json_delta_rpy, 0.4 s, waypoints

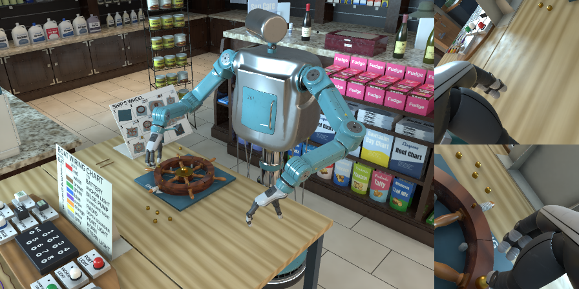R 532 -262 93, 0 -1 -100, 94 33 -1, 28, tips 16 26 124, 22 69 125, 4 69 125. L 539 381 120, 0 0 -100, -86 52 0, 96, tips 15 11 123, 21 -104 125, 4 -104 125. Base. Camera 1408 1042 991, -62 -63 -47, -71 71 -3

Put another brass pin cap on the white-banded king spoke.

{"right": {"position": {"x": -3.9, "y": -2.3, "z": 9.7}, "rotation": {"roll": 0.1, "pitch": 0.0, "yaw": 0.5}, "grip": 0.31, "thumb": {"thumb_x": 0.1, "thumb_y": -1.2, "thumb_z": 0.0}, "index": {"index_x": 0.0, "index_y": 0.1, "index_z": 0.0}, "middle": {"middle_x": 0.0, "middle_y": -0.1, "middle_z": 0.0}}, "left": {"position": {"x": 0.3, "y": 0.0, "z": -0.2}, "thumb": {"thumb_x": 0.1, "thumb_y": 0.1, "thumb_z": 0.0}, "index": {"index_x": -0.1, "index_y": -0.6, "index_z": 0.2}, "middle": {"middle_x": 0.0, "middle_y": -0.2, "middle_z": 0.0}}}
